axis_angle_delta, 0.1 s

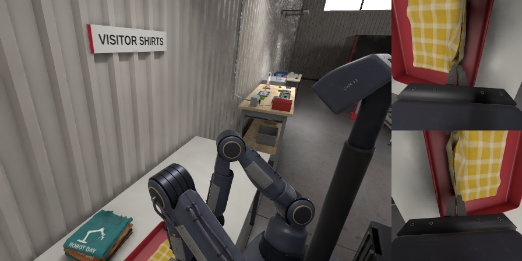R 374 -20 45, 30 11 -95, 95 6 31, 3. L 369 122 39, 32 -8 -94, -95 -6 -32, 3. Base. Camera 50 517 889, 49 -78 -39, -84 -55 4

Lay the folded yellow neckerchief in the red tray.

right position: 0.2 0.0 0.1; rotation: -0.47 0.83 -0.30 0.1; gripper: 1.8
left position: 0.2 0.1 -0.1; rotation: 0.28 0.92 0.29 0.2; gripper: 1.8
base: 0.0 0.0 0.0
